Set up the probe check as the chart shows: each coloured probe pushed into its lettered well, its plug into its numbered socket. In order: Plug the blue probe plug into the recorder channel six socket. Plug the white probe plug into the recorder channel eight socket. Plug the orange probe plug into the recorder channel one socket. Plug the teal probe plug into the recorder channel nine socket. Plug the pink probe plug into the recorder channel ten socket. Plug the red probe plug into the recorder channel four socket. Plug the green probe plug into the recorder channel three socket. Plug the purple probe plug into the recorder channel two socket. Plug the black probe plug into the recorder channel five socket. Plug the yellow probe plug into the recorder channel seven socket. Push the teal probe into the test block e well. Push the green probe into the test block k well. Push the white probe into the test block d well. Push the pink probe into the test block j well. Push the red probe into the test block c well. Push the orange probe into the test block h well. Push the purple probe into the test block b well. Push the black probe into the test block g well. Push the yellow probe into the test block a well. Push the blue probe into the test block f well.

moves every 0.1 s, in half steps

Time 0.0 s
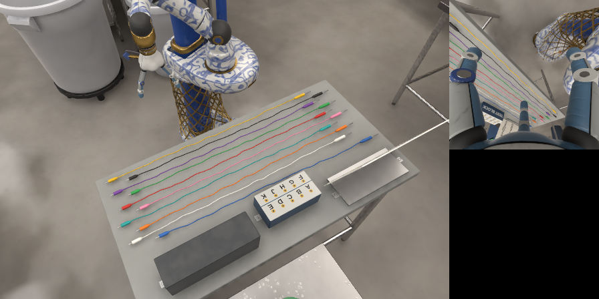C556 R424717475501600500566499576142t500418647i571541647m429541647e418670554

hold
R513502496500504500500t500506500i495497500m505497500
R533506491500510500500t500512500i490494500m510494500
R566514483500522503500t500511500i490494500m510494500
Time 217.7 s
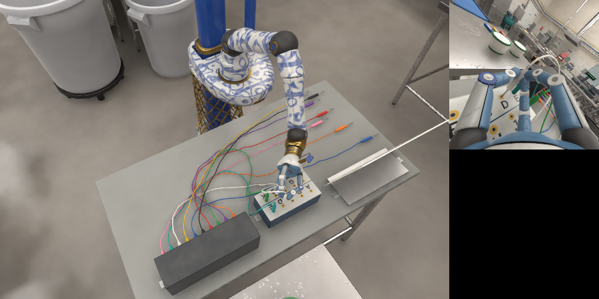C556 R537744368470501404405488529005t500485646i506505644m493505643e542683481

hold
hold
hold
R500508500503500497500t500535473i484477482m511480486
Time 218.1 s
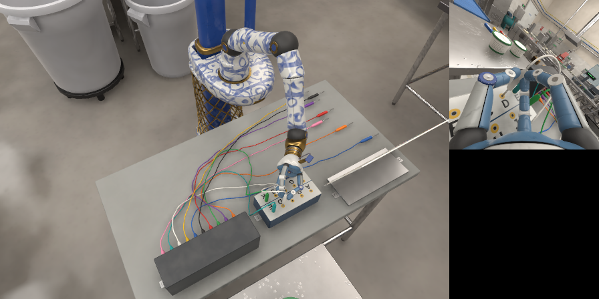C556 R537744368471502404405488529005t500485646i506505644m493505643e542683480

R501518501506500497500t500536472i483476480m513479485
R501520501514500495500t500534475
R501520501523500495500i483475480e479480501
R497518500527500494500e474474502
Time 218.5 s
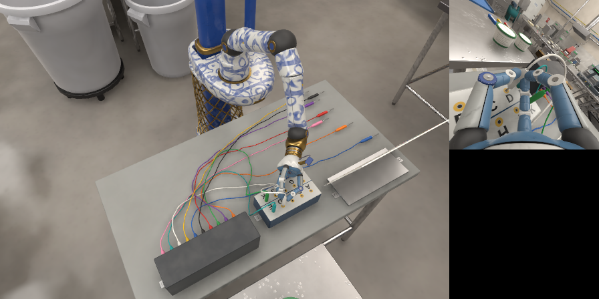C556 R537748368471513405405488528005t500486646i506506644m494506643e540681480

R497516500527500491500
R500522500519500494500i484474480m511478485
R500530500
R500530500
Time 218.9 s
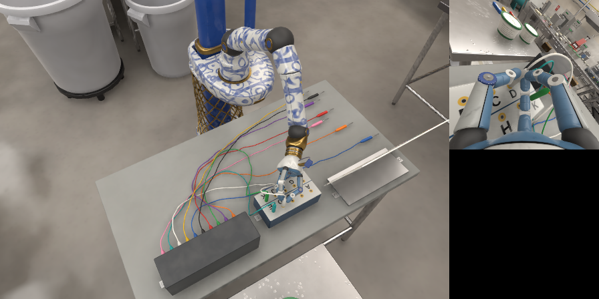C556 R537750368471522407404489527005t500486646i506506644m494506644e538679481

R499526501t500526483i485481485m510484489
Rt500510495i495494496m503494497
R497512500t500499500i501500500m499500500
R497508500506500500500t500499500i501500500m498500500
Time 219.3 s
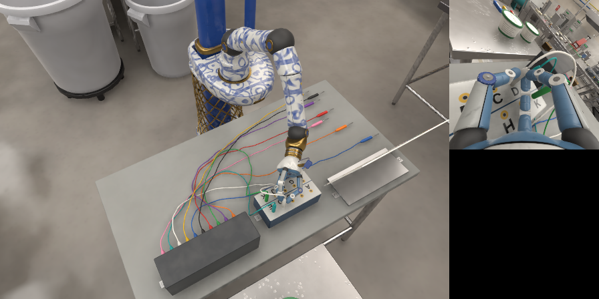C556 R538753369471522407404489527007t500485646i508507644m494506644e538680480

R497500497t500498500i500500499m497501500
R497492497t500498499i501500499m497502500
R496488498t500495500i506502500m493504501
Rt500494500i510503502m492504502
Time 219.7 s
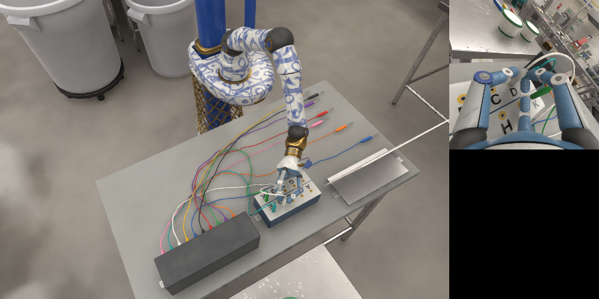C556 R537752368471524407404489527016t500480646i511509644m489509644e538679481

Rt500494501i509503503m492503503
R500498500t500498501m494501502
Rt500501500m496501501
Rt500502500
Ri501500500
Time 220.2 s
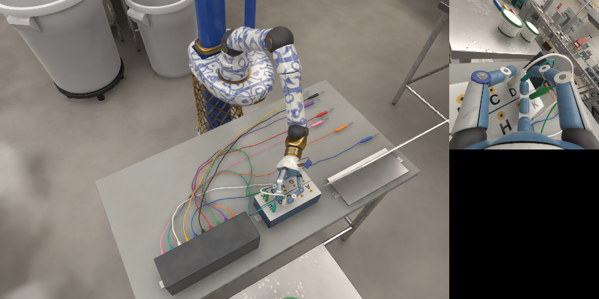C556 R537751368471524407404489527027t500477646i518511646m482511646e538678481

R500496503501500499500
R505482520503500497500
R514464542506504495500
R526458566513508488500
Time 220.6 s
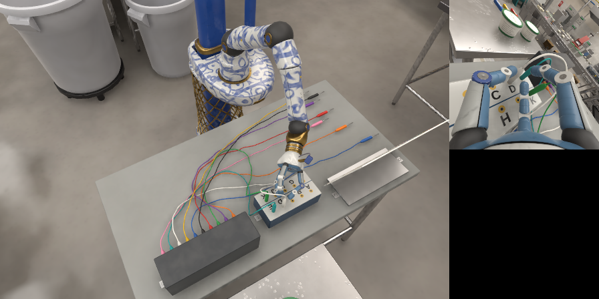C556 R538748373471527408404490527028t500478646i519511646m481511646e537674484

R536464583522514480500t500499500i501501500m499500500
R543478594531520471500
R550492598537522469500
R551500600539522466500i501500500
